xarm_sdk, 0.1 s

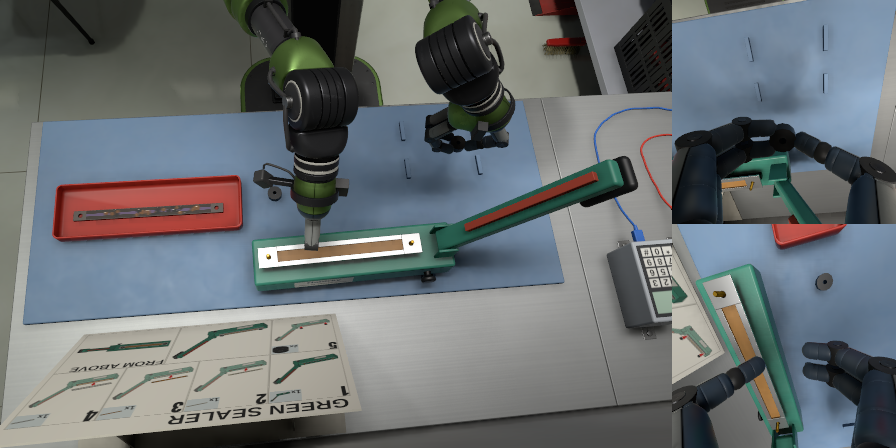R 605 -68 984, 1 0 -100, -99 14 -1, 35, tips 0 -27 130, 12 26 131, -12 25 131. L 513 176 1008, -1 -1 -100, 23 97 -1, 16, tips 0 18 129, 12 -16 130, -12 -15 130. Base. Camera 877 -109 1756, -31 9 -95, 10 99 6
right.set_servo_cartesian([605.1, -68.3, 983.6, -179.7, 0.3, -98.2])
right.set_gripper_position(239)
right.move_thumb(0.0, -27.0, 129.5)
right.move_index(11.5, 25.7, 130.8)
right.move_middle(-11.5, 25.5, 130.8)
left.set_servo_cartesian([513.1, 175.9, 1007.6, -179.6, -0.3, 166.7])
left.set_gripper_position(107)
left.move_thumb(0.0, 17.7, 129.3)
left.move_index(11.5, -15.9, 129.7)
left.move_middle(-11.5, -14.6, 129.8)
base.move(0.0, 0.0, 0.0)

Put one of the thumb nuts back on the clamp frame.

right.set_servo_cartesian([553.0, -107.0, 975.4, -180.2, -0.1, -106.6])
right.set_gripper_position(243)
right.move_thumb(0.0, -27.4, 129.8)
right.move_index(11.5, 25.9, 131.0)
right.move_middle(-11.5, 25.9, 131.3)
left.set_servo_cartesian([513.2, 175.8, 1007.7, -179.6, -0.3, 166.7])
left.set_gripper_position(5)
left.move_thumb(0.0, 10.3, 125.9)
left.move_index(11.5, -8.8, 126.6)
left.move_middle(-11.5, -9.6, 127.7)
base.move(-0.3, 0.0, 0.0)
